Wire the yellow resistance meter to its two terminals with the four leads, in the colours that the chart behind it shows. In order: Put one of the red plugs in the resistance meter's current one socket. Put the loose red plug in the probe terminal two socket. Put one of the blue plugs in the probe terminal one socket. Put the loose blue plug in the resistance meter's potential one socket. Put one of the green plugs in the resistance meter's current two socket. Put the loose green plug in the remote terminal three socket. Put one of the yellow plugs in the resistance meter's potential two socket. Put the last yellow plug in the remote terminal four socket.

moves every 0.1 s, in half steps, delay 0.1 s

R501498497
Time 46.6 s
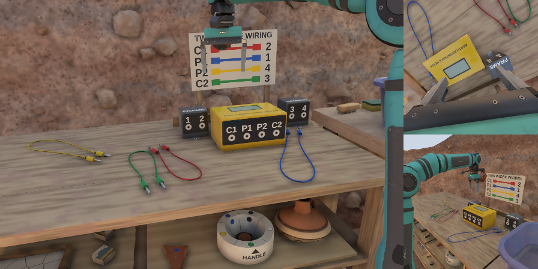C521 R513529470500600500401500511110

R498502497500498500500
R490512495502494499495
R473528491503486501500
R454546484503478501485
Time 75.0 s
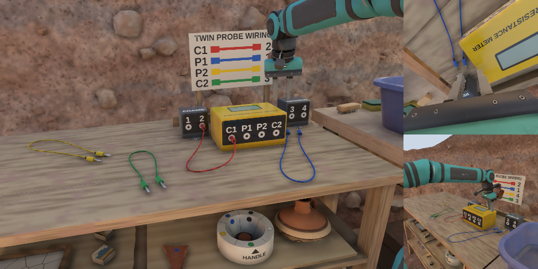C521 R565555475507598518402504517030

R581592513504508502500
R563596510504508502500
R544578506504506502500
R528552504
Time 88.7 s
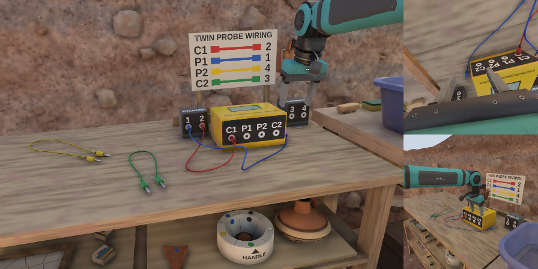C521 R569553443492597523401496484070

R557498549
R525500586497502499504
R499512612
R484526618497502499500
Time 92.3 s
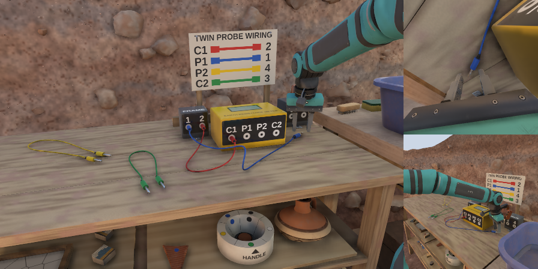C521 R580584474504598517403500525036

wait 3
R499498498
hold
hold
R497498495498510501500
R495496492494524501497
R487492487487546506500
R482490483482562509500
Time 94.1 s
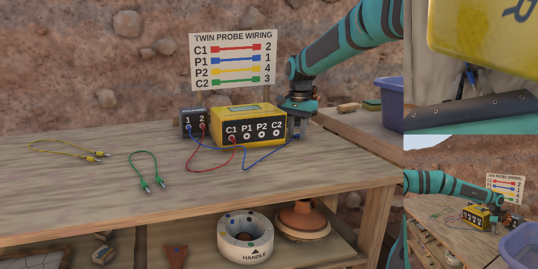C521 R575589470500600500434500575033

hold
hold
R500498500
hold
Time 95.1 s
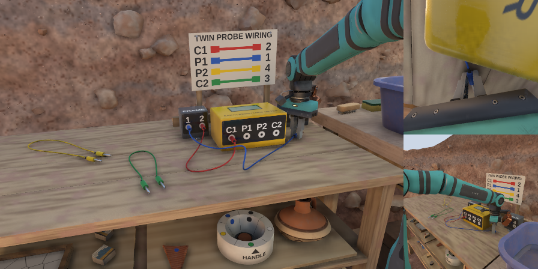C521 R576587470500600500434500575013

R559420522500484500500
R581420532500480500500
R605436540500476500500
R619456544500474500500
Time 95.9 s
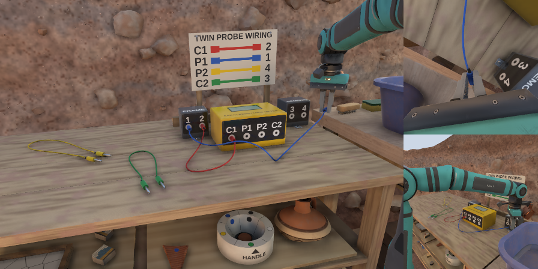C521 R608570482500600500416500554013

R484496430502472499500
R446496399500472500500
R421498382500472500500
R414498377500472500500
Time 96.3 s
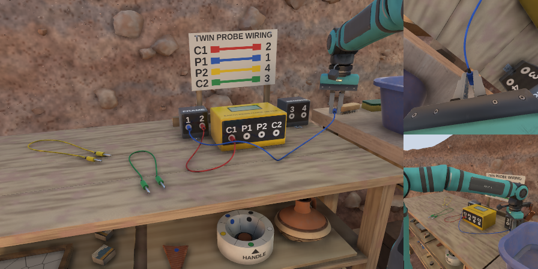C521 R605570470500600500408500539013

R413500375500472500500
R412498378498474501500
R406498387498474501500
R396498402498472501500
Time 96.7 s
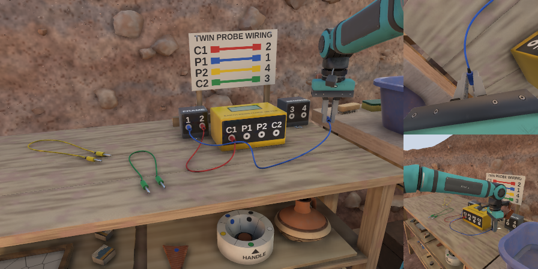C521 R589570448501600500403500523013

R383498422498472501500
R370498442498472501500
R360500460499472503500
R354504471499472503500
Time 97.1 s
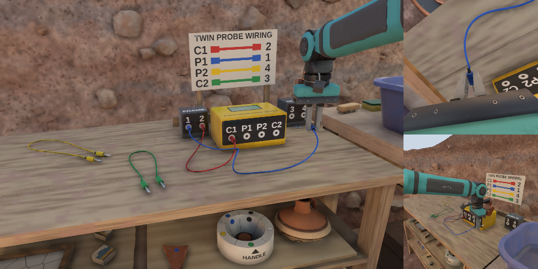C521 R571570436501600500400501508013

R354512478499474503500
R361524481499474503500
R381536494499478503500
R404542508499482503500
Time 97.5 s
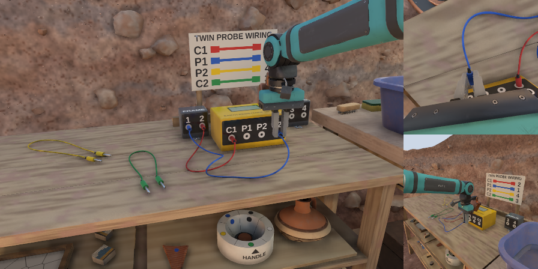C521 R543573431501600500401501488013

R435536524501490502500
R459526533500494500500
R482514528
R491510520
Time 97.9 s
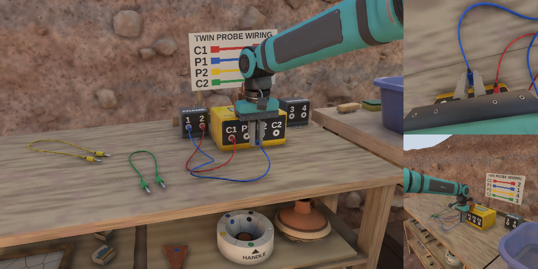C521 R532578435500600502402500482013

hold
hold
hold
hold
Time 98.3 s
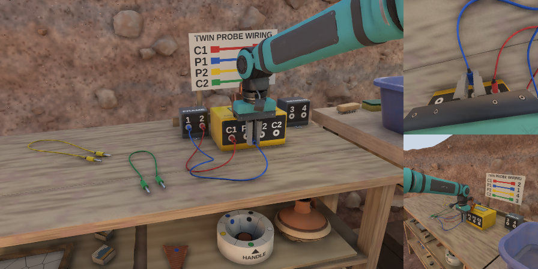C521 R532579437500600504402500482013

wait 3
R499510503490500499500
R500512507487500499500
R499514513485500498500
R499514517
R497516521
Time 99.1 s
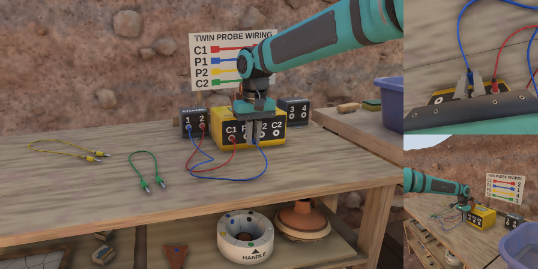C521 R532579438499600503402500482013

R496516524
R494516525
R495516529
R495516529
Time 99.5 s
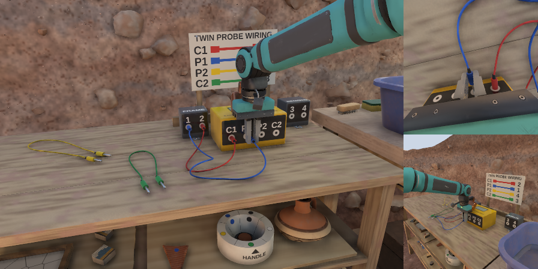C521 R531579440499600503402500482013

R495518529
R495518526
R497518525
R496518524
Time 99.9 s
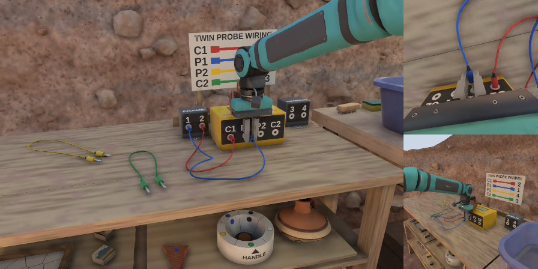C521 R530579443499600503402500482013

R496518524
R498518523
R498520523
R497518521
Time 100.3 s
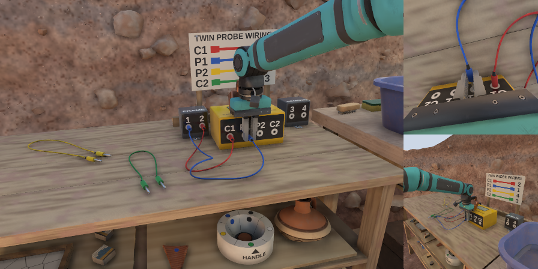C521 R530579445499600503402500481013

R497520521
hold
R500518514
hold
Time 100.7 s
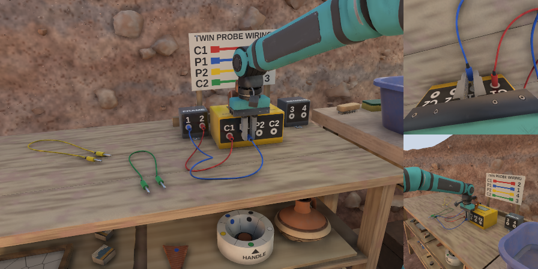C521 R530579447499600503402500481013

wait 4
R500518514
R498516515
R496516517
R496516517
hold
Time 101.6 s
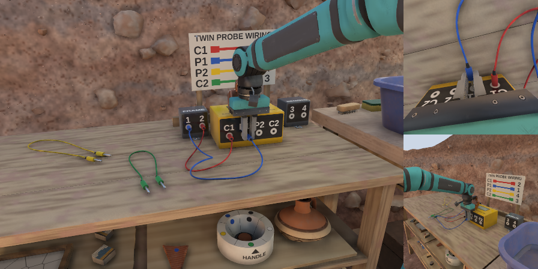C521 R530579447499600503402500481013

R499516513
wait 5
R499512510
R499510506490500499500
R501504497493500500500
R504498488496500500500
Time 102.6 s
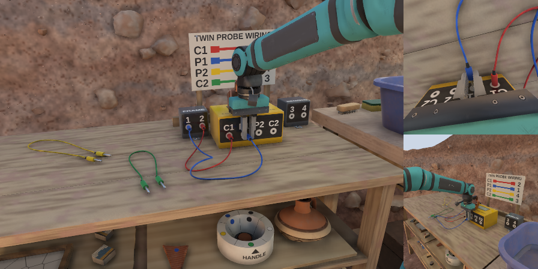C521 R529579448499600502402500482013

R507490470497500499500
R511486453502500499500
R517486437
R524490429
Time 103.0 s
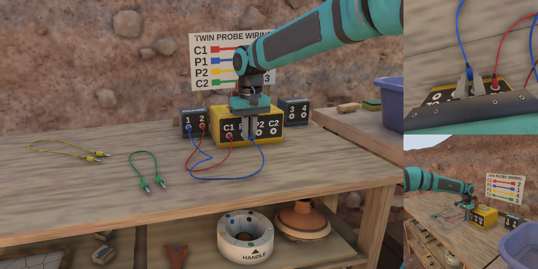C521 R530578444500600501402500481013

R532502423
R535512424498500501500
R532524438
R522532456497500499500
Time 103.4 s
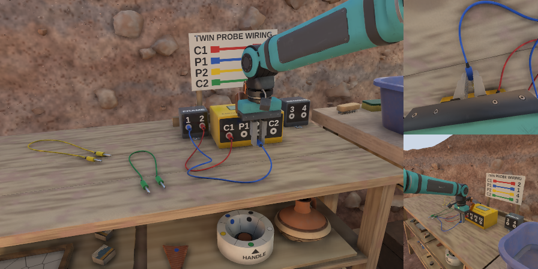C521 R535578431499600503402500481013

R511542476
R504544488
R501536494
R501526497
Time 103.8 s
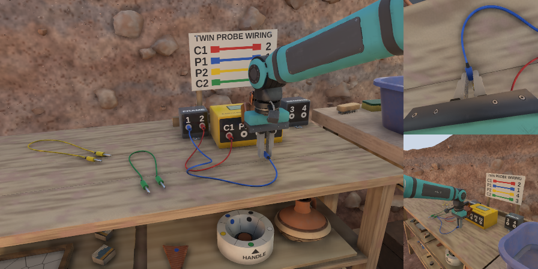C521 R538586425500600501402500481013

R501512497
R500506500501500502518
hold
R501498497
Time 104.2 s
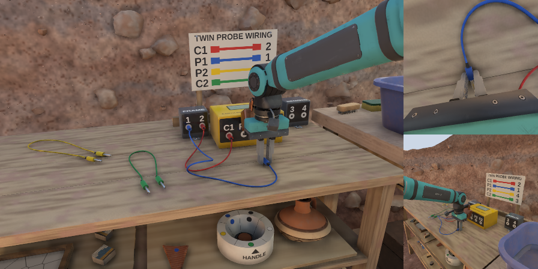C521 R538589425499600502402500481031

hold
hold
hold
hold
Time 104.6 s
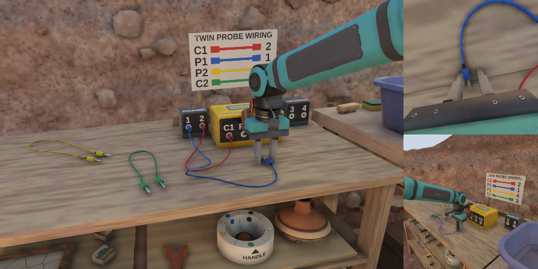C521 R538589425499600502402499481031

hold
hold
R501498497504500500500
R503498493510500501500
R505496490518500503500
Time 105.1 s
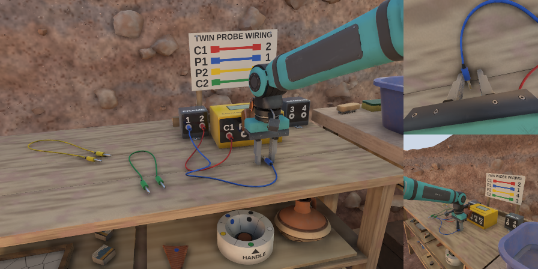C521 R538589425499600503402500481031

R508496486524500504500
R506496487523500502500
R505498490518500503500
hold
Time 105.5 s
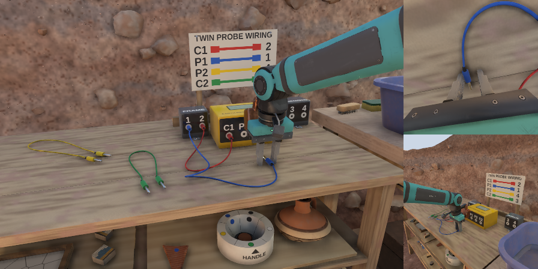C521 R539588423498599516402501481031

R502498496506500501469
hold
R499498498500500500500
hold
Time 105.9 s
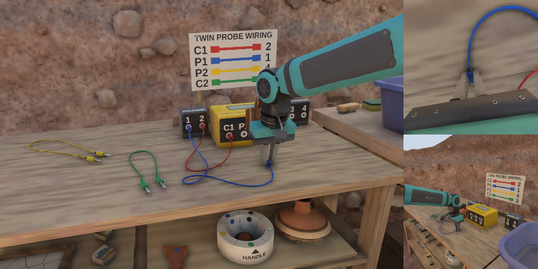C521 R539588423497598519402501481013

hold
hold
R499488498
R498478501
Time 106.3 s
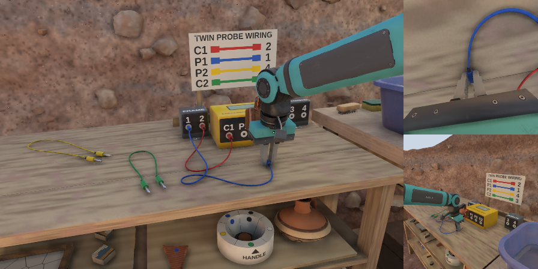C521 R539589423497598518402500481013

R494456509
R488442519500502500500
R477438538500504500500
R467450556500506500500
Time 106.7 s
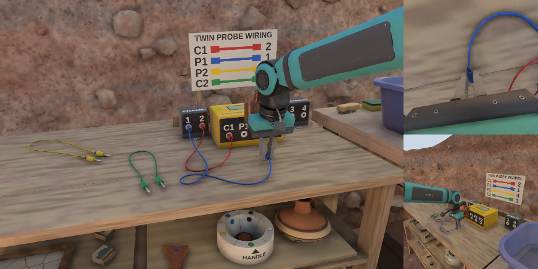C521 R538582424497598519402500482013

R462476571
R464498574500504500500
R474512564
R482514551
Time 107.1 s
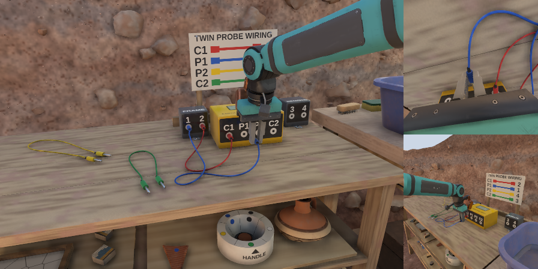C521 R531577438498598518401501485013

R491510531
R497504518
R500500507
hold
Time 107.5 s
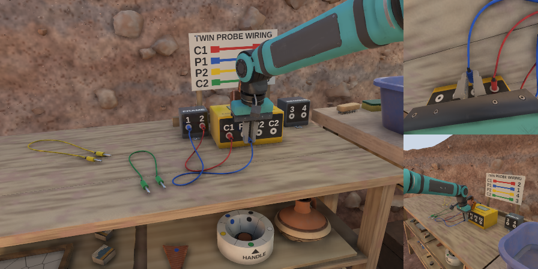C521 R530579444498598518401500485013

hold
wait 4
R499496503
R500496507503500501500
R500496514
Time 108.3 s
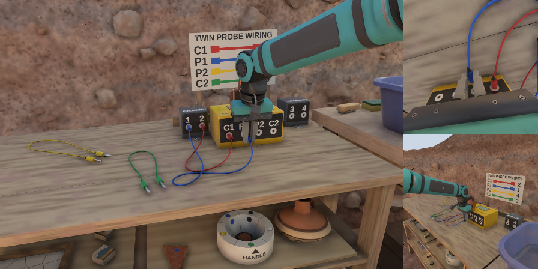C521 R530579444498598519401500485013

R500496519
R498498523
R497498521
R497498518
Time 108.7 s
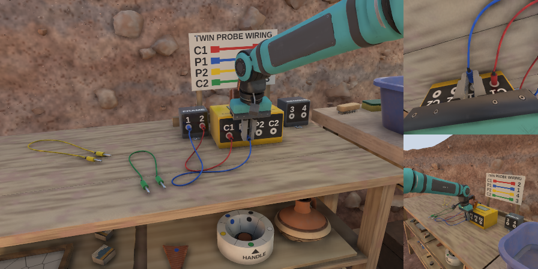C521 R529579449497598519401500485013

R497498514
R499498513
R499498513
R499498513
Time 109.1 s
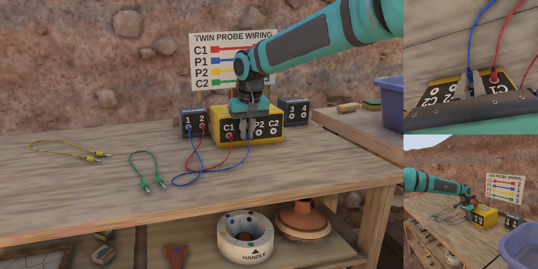C521 R529579451497598519401500485013

R498498515
R498498515
R498498515
R500498514
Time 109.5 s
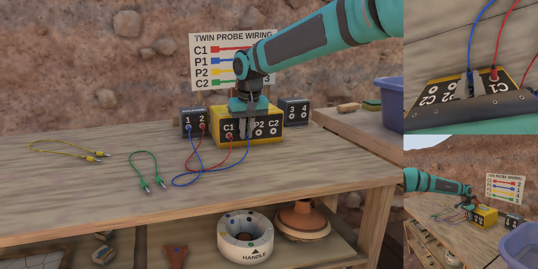C521 R528579452497598519401500485013

R499498513
R499498510
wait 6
R500498500
R501498494
